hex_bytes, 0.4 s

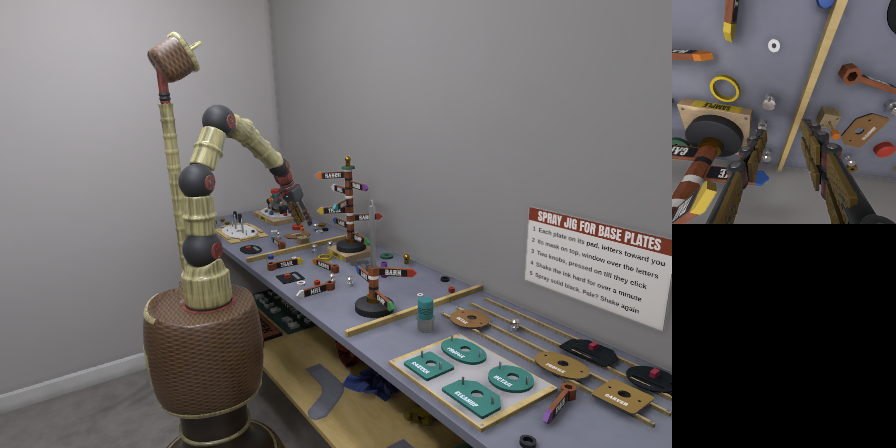R -166 611 2137, 29 91 29, -72 1 69, 48. Base. Camera 761, -1 28 96, 100 5 0

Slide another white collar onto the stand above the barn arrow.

44EABE9936737F74BDA3A800800800
